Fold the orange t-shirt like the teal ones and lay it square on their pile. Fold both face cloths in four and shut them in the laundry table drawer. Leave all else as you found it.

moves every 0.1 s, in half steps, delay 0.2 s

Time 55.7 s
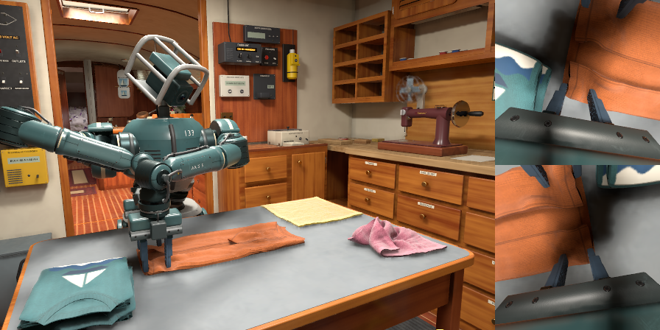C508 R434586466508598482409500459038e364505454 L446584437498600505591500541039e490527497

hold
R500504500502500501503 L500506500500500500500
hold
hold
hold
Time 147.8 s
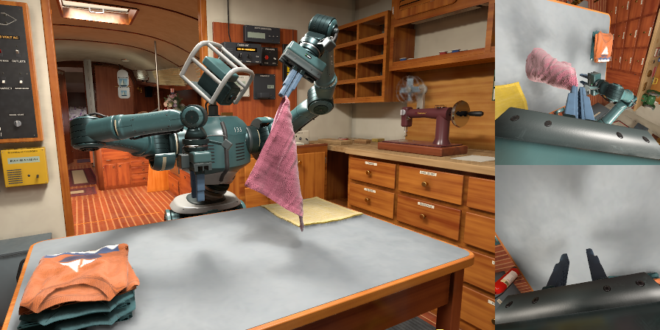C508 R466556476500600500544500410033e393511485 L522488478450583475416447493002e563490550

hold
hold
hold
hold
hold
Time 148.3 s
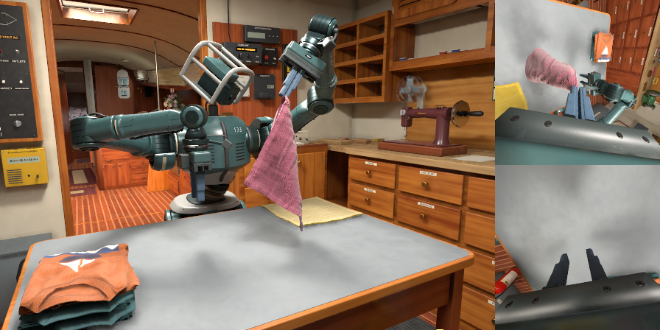C508 R466556476500600500544500410033e393511485 L522488478450583475416447493002e563490550

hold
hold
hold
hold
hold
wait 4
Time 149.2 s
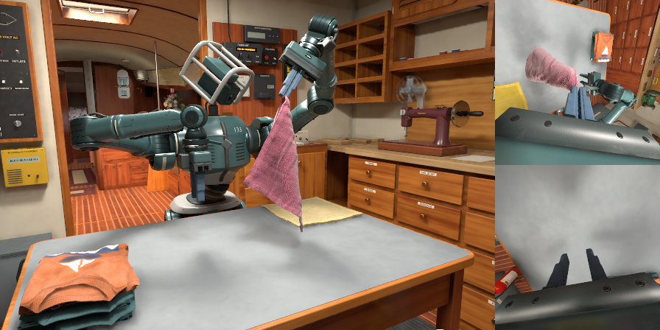C508 R466556476500600500544500410033e393511485 L522488478450583475416447493002e563490550

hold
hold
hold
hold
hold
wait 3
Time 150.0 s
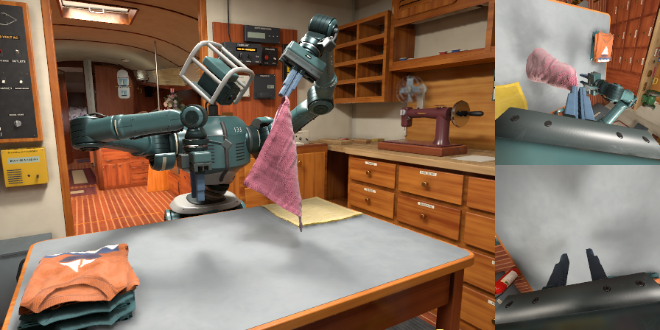C508 R466556476500600500544500410033e393511485 L522488478450583475416447493002e563490550

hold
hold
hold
R510496495503504486500
R522492493507508473503
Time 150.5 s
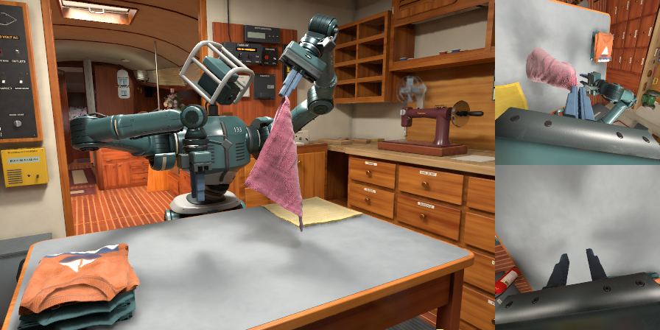C508 R466556476500600500544500410033e393511485 L522488478450583475416447493002e563490550

R525488489510510465500
R527488490508510465500
R527488490508510465500
R526488492508510465500
R525488489508510465500e468514514
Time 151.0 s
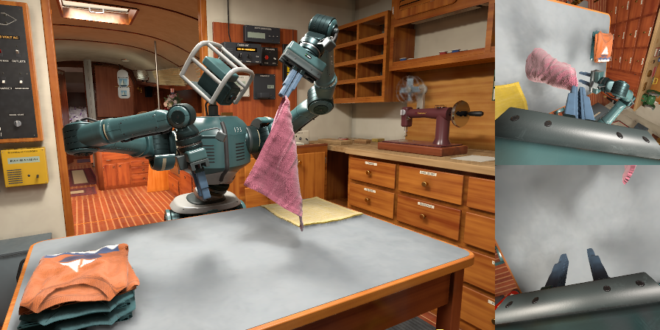C508 R472553474526597505536495407036e387515486 L522488478450583475416447493002e563490550

R525486489510510465503
R525484489510510463500
R525484489509510463505
R523486489508510465500
R523484489508510465500
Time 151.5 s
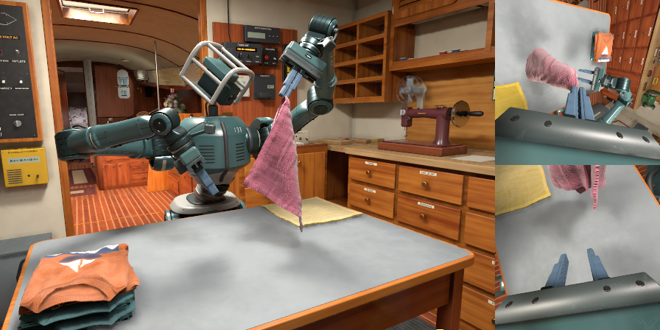C508 R478549471556583508525493404036e380520489 L522488478450583475416447493002e563490550

R523484489508510465500
R523482489508510465500
R523482489510510465500
R523482489510510463503
R521482488509510463500
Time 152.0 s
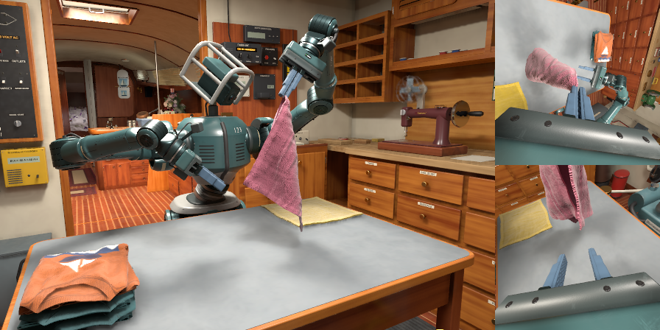C508 R484545468579561507514494401041e374526492 L522488478450583475416447493002e563490550

R521482488508510465503
R521482488508510465500
R519482488507510467500
R511488491505506479500
hold
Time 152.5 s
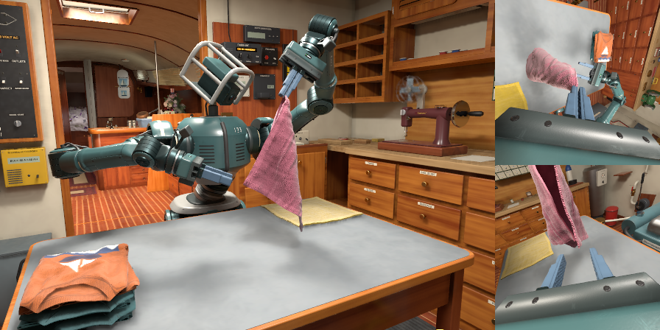C508 R490540465595532503503498400046e371532495 L522488478450583475416447493002e563490550

hold
hold
R515504501500500500495
R532506500500500500489
R540508499
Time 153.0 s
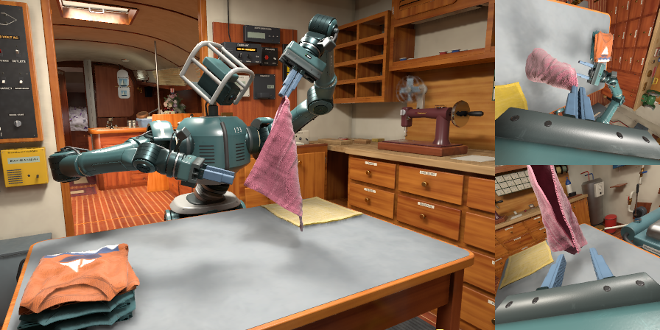C508 R491539464597526501501500400045e371535495 L522488478450583475416447493002e563490550

R540508499500500500495e528492480
R539508498e530492481
R536506500
R523506500
hold
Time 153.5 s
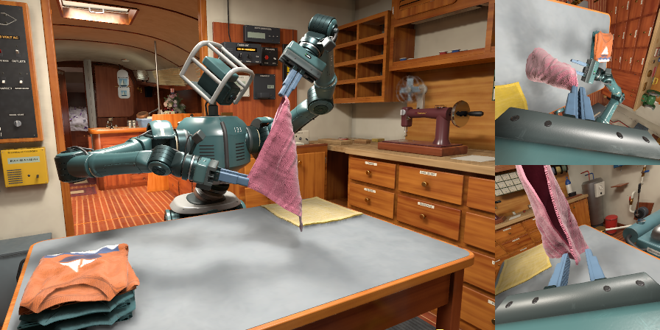C508 R501541464597526501501500400030e378534490 L522488478450583475416447493002e563490550

hold
R500498500500500500486
hold
R500500500
hold
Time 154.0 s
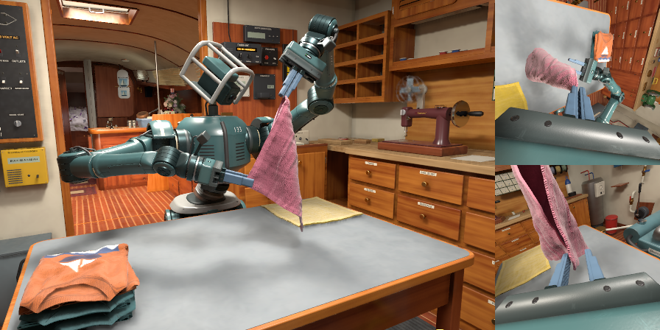C508 R503542464597526501501500400024e380534489 L522488478450583475416447493002e563490550

R500500500500500500484
hold
hold
hold
hold
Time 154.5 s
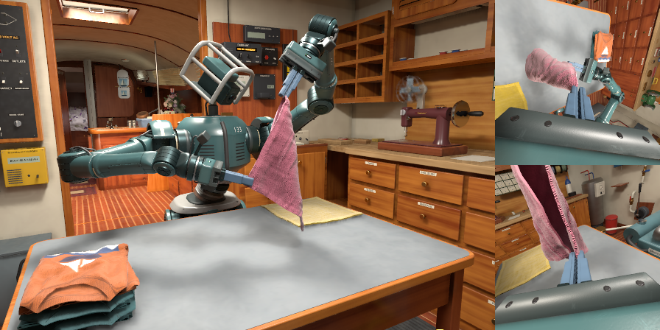C508 R503542464597526501501500400003e380534489 L522488478450583475416447493002e563490550

hold
hold
hold
hold
hold
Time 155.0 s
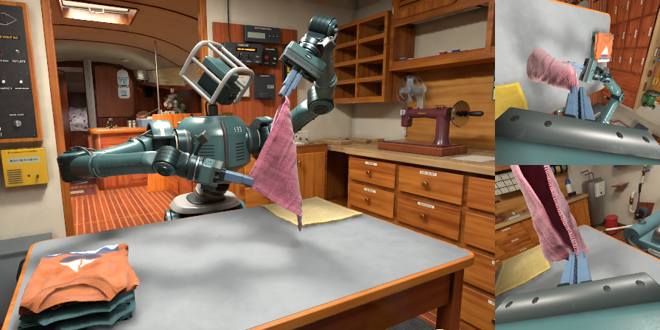C508 R503542464597526501501500400003e380534489 L522488478450583475416447493002e563490550

hold
hold
hold
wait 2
R494498498498500506500 L504502501497504497500
R489496494496498511500 L506502502494510494500
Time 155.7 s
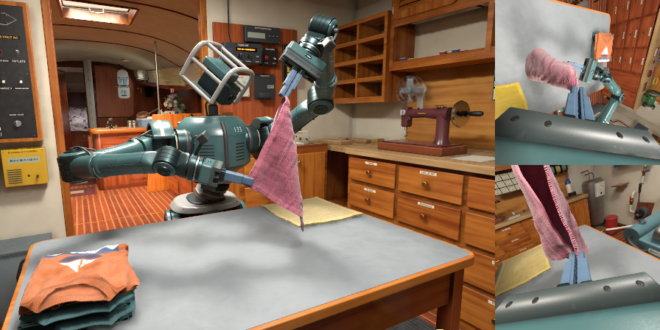C508 R503542464597526501501500400003e380534489 L522488478450583475416447493002e563490550

R487492494493496514500 L508504503492514491500
R486492493493496514500 L509506503493516489500
R484490492492496516500 L511508504493518489500
R482488492492496518500 L511508504491520489500e499494504
R480486489491494520500 L511508504490522486500
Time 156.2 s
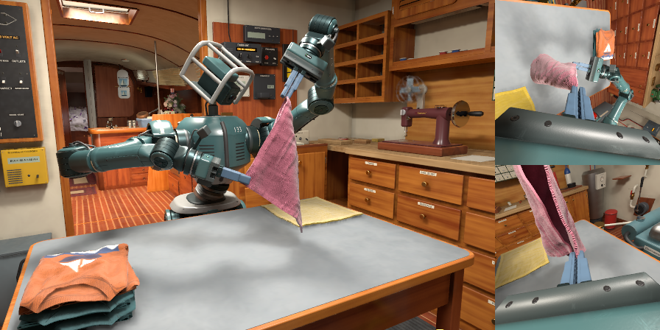C508 R501540463594534502504496400003e380530488 L524489479453584475412452503002e563490550

R480484491490494522500 L513508505490524486500
R479482488490494524500 L515512505490524486500
R478480490490494524500 L515516505488524485500
R477478488490494524500 L515516505488526485500
R478476490490494524500 L515516505489526483500
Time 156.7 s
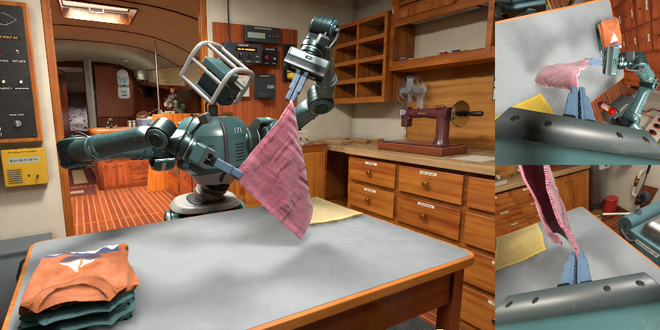C508 R496536460586551503510490401003e381524488 L527492480458588477410463525002e564490551

R478476490490492524500 L513518505489528483500
R478474490489492526500 L513520505487528483500
R480472491489494526500 L511522504486528485500
R482472492489494526500 L512522502488526485500
R482472492490494524500 L510522501489526483500
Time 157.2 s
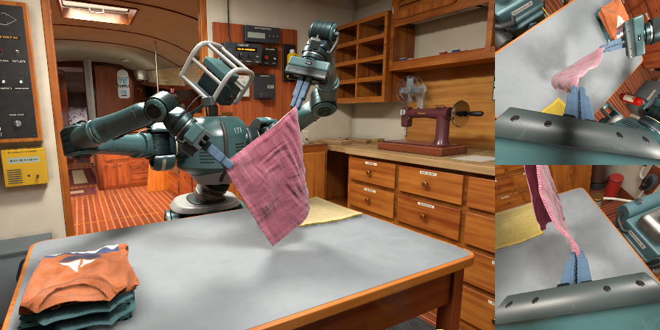C508 R490530458573569503519484403003e386516487 L531496481465591477415480549002e567492552

R482472492490492524500 L510522501489526483500
R484472492490494524500 L508522503489526483500
R487474495490494524500 L506520500488526485500e514506509
R489474496490494524500 L504518499488526485500
R489476494490494522500 L504518499490524486500
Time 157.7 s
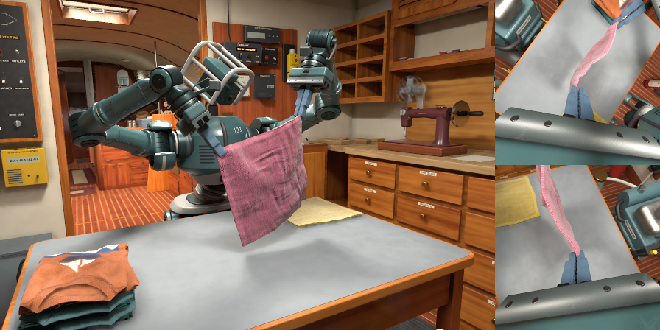C508 R485523456556583499528480406003e393507486 L533502481472593475428497569002e571495553

R491478495491494520500 L502518501489522488500
R491480497491494520500 L501516498489520488500
R492482497492494518500 L503514499491518489500
R494482498492496516500 L501512498493518489500
R494486498495496515500 L500510500492516491500
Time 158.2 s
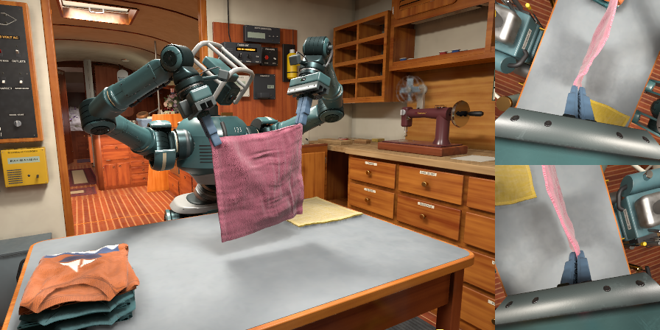C508 R482517455538592494537479410003e400499486 L534507481478593471445513583002e574498555

R496486499495496513500 L500508500494514492500
R498492499
hold
L498502499500500500500
hold
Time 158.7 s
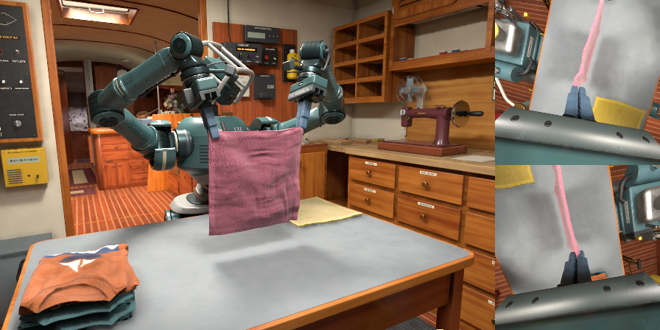C508 R481513454527596491543480412003e406495487 L535509481481593469457521588002e575499555

L500500500
hold
hold
hold
hold
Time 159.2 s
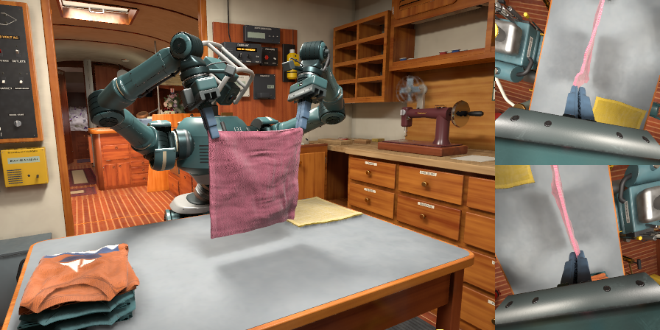C508 R481513454528596491542480412003e405495487 L534509481481593469457520588002e575499555

hold
hold
hold
hold
hold
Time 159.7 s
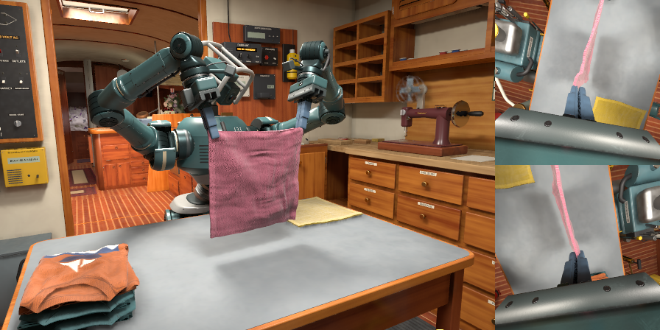C508 R481513454528596491542480412003e405495487 L534509481481593469457520588002e575499555

hold
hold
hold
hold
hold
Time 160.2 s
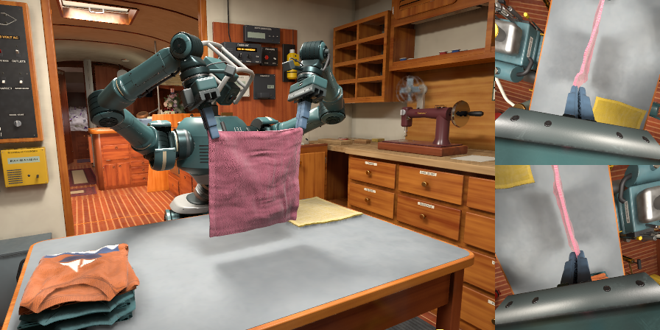C508 R481513454528596491542480412003e405495487 L534509481481593469457520588002e575499555

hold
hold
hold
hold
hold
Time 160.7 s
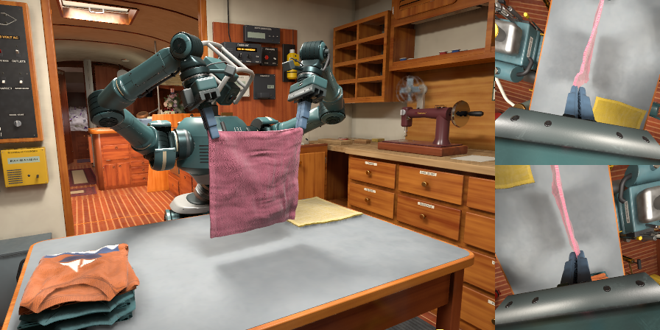C508 R481513454528596491542480412003e405495487 L534509481481593469457520588002e575499555

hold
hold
R499518502498500499500 L499518502498500499500
R499536504496500499500e479512499 L499536504
R496546505e473516499 L498546506496500499500
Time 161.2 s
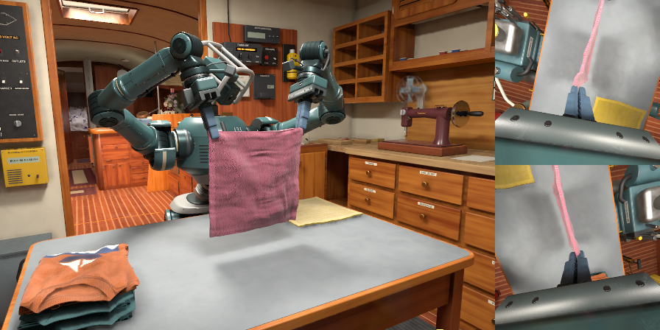C508 R481513454528596491542480412003e405495487 L534509481481593469457520588002e575499555

R495540509496498499500 L495540509
R494536511 L494534513496502499500
R494530513496500499500 L493530514
R492524516 L492526516498500499500e514506515
R491520520499500497500 L489522520499500497500
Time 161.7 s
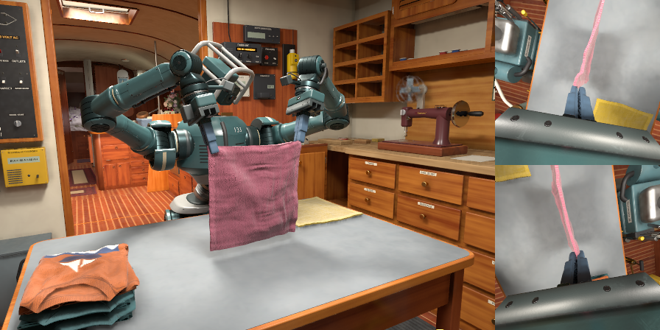C508 R480523456528595488542477413003e400499487 L534519483481592466458523588002e580505558

R487518525 L487516525
R486516529498498499500 L485514531498500499500
R483514532496498499500 L484514535
R484512535 L481514536498500499500
R481514536498500499500 L481516536
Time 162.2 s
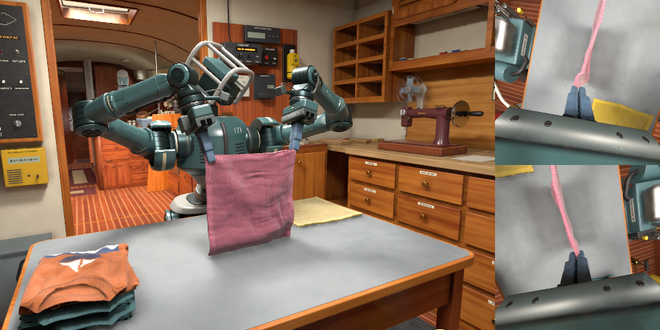C508 R477529462530595487542475413003e393502487 L531524488483592465458526587002e583507562

R483516537 L481516536
R483520537 L483518537
R481522536504500501500 L481522538504500501500
R481524538506500502500e478504509 L481524538506500502500
R481526538508500503500 L481526538505502504500
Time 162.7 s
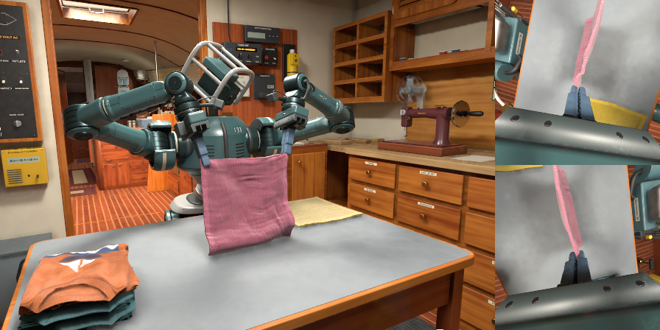C508 R473533471530594485542473413003e386504490 L526529498483592463458527587002e587509566

R481528538505500504500 L480526540505502504500
R483530538505500504500 L480528540508500503500
R483528538506500502500 L481528538508500503500
R481528538506498502500 L481530538508500503500e507504511
R481530536507498504500 L481530536507500504500
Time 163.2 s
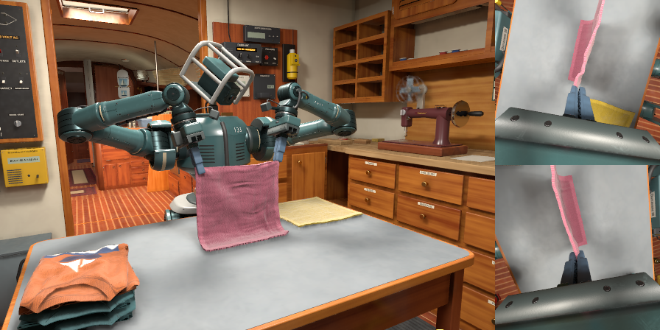C508 R468540481528595489542478412003e381506492 L522536508481593468458522588002e589511569

R481532536509500505500 L481530536507500504500
R484532535509500503500 L484532535509500503500
R484532535508500503500 L483532537509500503500
R484534535507500504500 L482532534507502504500
R483534532509500505500 L482534534507502504500
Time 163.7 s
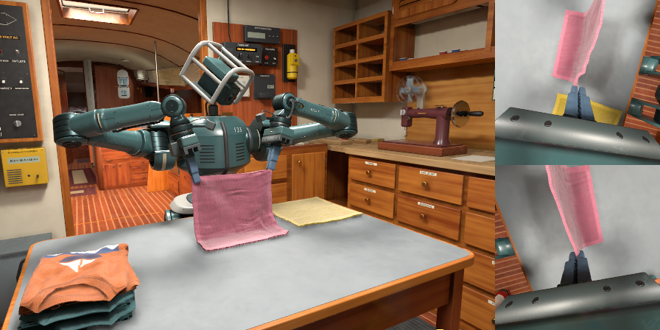C508 R463548490525597496543485411003e376510493 L517544517478594474457515589002e591514571

R483534532509498505500 L484536535509500503500
R483536532509498503500 L482534534509500503500
R485536533509500503500e489508507 L483534532509500505500
R485536531509500505500 L485536533509500505500
R485536531507500504500 L485538533509500505500
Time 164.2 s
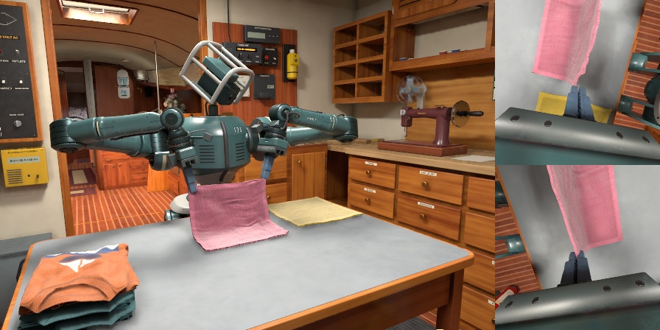C508 R459557499522598503544493410003e373513494 L513553526475595481457507590002e592518572

R485536531508500503500 L486536529508500503500
R491524520506500502500 L492522518
L497508508502500501500
R500500500
hold
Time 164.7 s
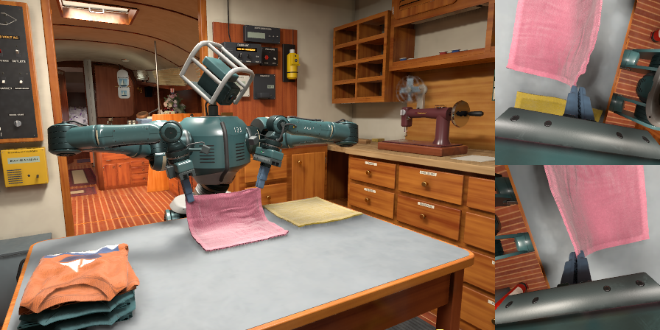C508 R456566507519598509543499410003e371516496 L509562533473595486456500590002e592522573

hold
hold
R505496491503500503500 L504494489502500501500
R509492480504500506500 L510490478506500502500
R513490475504500508500 L514490473508500501500
R513492475504500508500 L514492473508500501500e496492492
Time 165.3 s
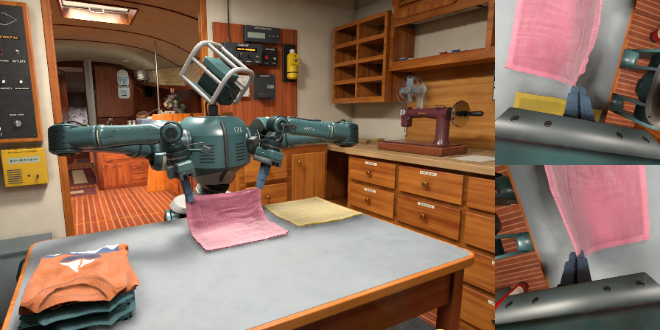C508 R456565506518598509544501410003e372516495 L510561533472595487456499590002e592522573

R513494475504500508500 L512492472506500500500
R514496473506500508500 L512494470506500500500
R512498470506500508500 L515498469508500501500
R512500470506500508500 L517500468508500503500
R512502470506500506500e525492488 L515502467508500503500
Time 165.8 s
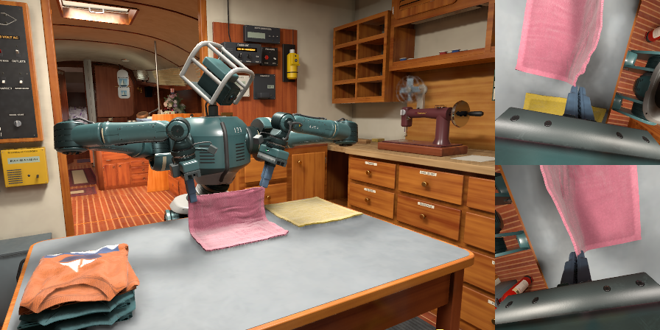C508 R459563499511598513543507410003e378514491 L513559525471596493456493590002e591521570

R515504467509500505500 L516504465509500503500
R516506465511500506500 L517508463511500506500
R517510463511500506500 L517512462511500506500
R517510463511500506500 L520512460509500505500
R515512463511500506500 L517514462509500505500
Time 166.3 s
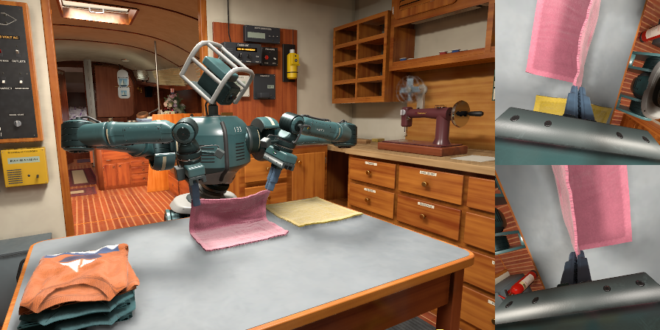C508 R463564491506598520543516411003e386513487 L517559516468595502457484589002e589523566

R514512465511500506500 L517516463511500504500
R514514467511500506500 L517516463511500504500
R512516470513500506500 L515516467513500506500
R514518473516500508500 L514520471516500508500
R513520475518500508500 L514522471518500508500
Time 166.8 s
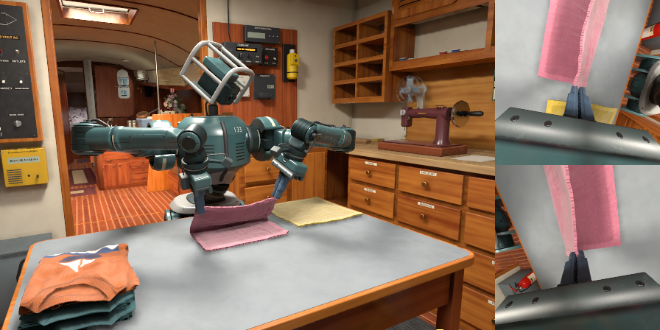C508 R467567481501595530542527413003e394515483 L521563507464593512458473587002e586526561

R511520474518500508500 L512524470516498508500
R510522476518500508500 L513526475516498508500
R510522478518500510500 L512526477518500508500
R508522482518500510500 L509526480518500510500
R507522486518500510500 L508524482516500510500
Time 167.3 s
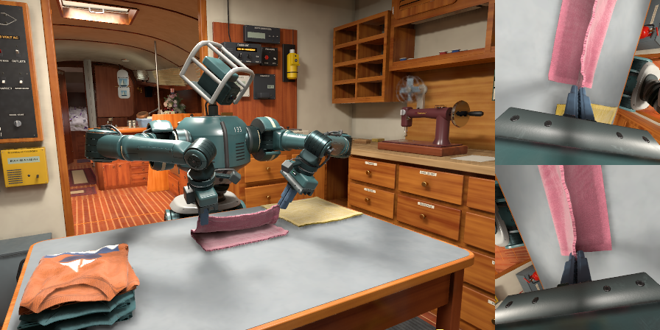C508 R470572474494589545539543419003e405519480 L525568499457587525460457581002e581531554

R505520487513500506500 L507524486513500506500
R505520487509500503500 L506522487508500503500
R504518489506500502500 L506520487506500502500e485504488
R505518491505500504500 L506520487506500502500e484502486
R505516491505500504500 L506520489506500502500
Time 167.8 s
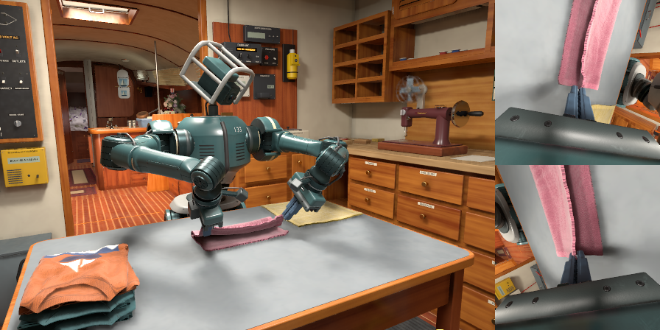C508 R472577470489582556536556425003e415524479 L527574494451580536464444575002e574535548

R504518493505500504500 L503520492504500501500
R502516494506500502500 L502520494504500501500
R501514496506500502500 L501518496506500502500
R501508498 L501510498
R500504500
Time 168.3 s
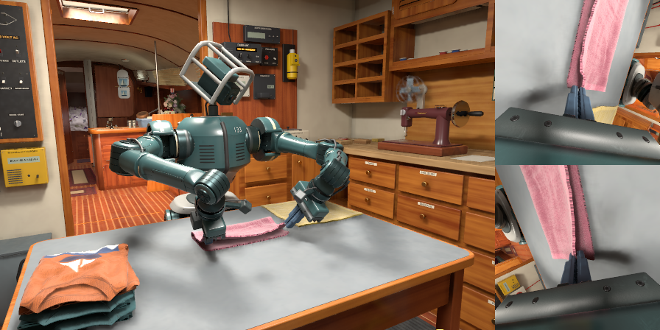C508 R473582468487579560535560428003e421528479 L528580492450577540465440572002e570537545

L500500500
hold
R500500500500500500510 L500500500500500500507
R500500500500500500506 L500502500
R501500498500500500511 L501502498500500500507
R501500496 L501502496
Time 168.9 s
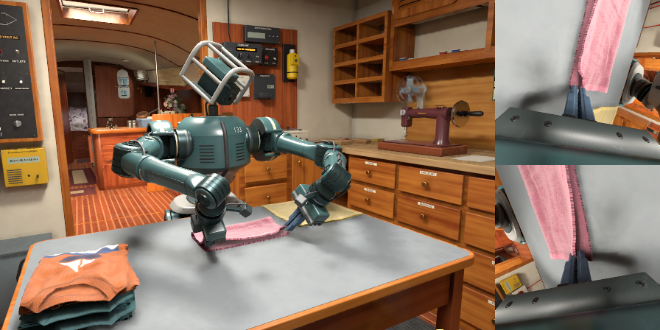C508 R473583468486578561534561429004e422529479 L528581492449576541466438571007e569538544

R501500496 L503500497
R503500492 L506498494
R505498487 L511496491500500500504
R507496479 L516494491
R508494477500500500503 L519490494498500499500
